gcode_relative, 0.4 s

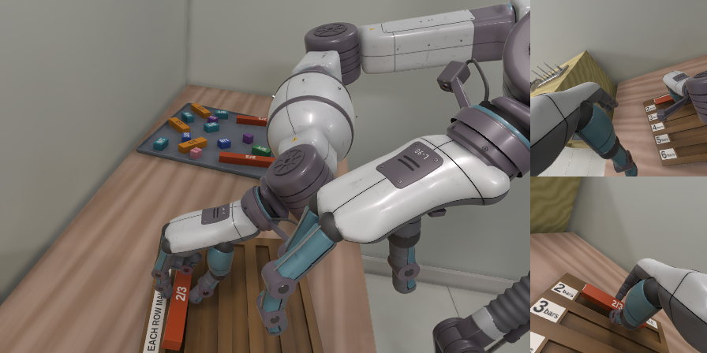R 800 44 63, 20 -2 -98, 97 -12 20, 10, tips 21 36 154, 23 78 155, 9 54 89. L 650 233 262, 0 0 -100, -98 -18 0, 119, tips 22 14 152, 30 -130 154, 6 -130 154. Base. Camera 799 489 543, -19 -84 -51, -98 15 13

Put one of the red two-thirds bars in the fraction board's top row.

T1 G91 G1 X-0.9 Y0.0 Z-6.3 A-0.2 B-1.1 C1.7 S0.0
T1 M100 (thumb) 0.0 3.6 -0.6
T1 M100 (index) -0.2 -2.2 -1.2
